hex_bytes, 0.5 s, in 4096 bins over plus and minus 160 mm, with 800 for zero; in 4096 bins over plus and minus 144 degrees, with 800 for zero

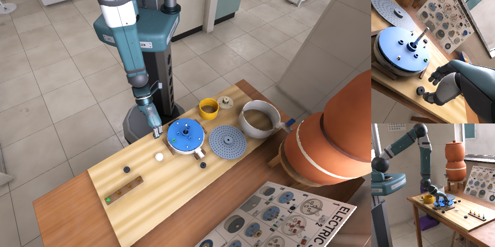R -124 673 372, -12 99 -6, 47 0 -88, 30, tips 16 25 124, 24 70 125, 6 71 125. Base. Camera 748, 1 86 52, 100 -2 0

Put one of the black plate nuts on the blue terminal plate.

814802893800800800A2E800800800800800800800800800800800800
